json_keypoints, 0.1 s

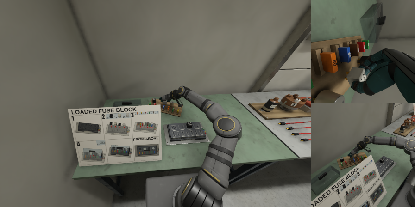R 655 18 62, 57 -9 -82, 15 99 0, 24, tips 13 22 104, 18 58 105, 3 58 105. Base. Camera 25 151 592, 75 -7 -66, -9 -100 0
{"arm": {"points": [586.9, 28.5, 159.6, 652.1, -3.5, 61.6, 658.5, 39.8, 61.5], "thumb": [12.7, 21.7, 104.3], "index": [17.9, 57.8, 105.1], "middle": [3.3, 58.4, 104.8]}, "base": [0.0, 0.0, 0.000]}

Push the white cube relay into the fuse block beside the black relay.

{"arm": {"points": [543.7, 15.9, 186.2, 610.5, -7.0, 88.2, 614.1, 21.6, 88.1], "thumb": [13.6, 32.2, 101.9], "index": [17.7, 50.9, 103.6], "middle": [3.4, 54.8, 103.8]}, "base": [0.1, 0.0, 0.000]}
